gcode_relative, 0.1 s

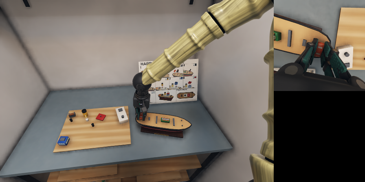R 580 -85 98, 0 -1 -100, 27 96 -1, 19. Camera 134 -10 660, 76 -8 -65, -11 -99 0

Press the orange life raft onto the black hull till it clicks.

G91 G1 X-0.5 Y-0.1 Z-3.6 A0.0 B0.0 C0.0 S0.3
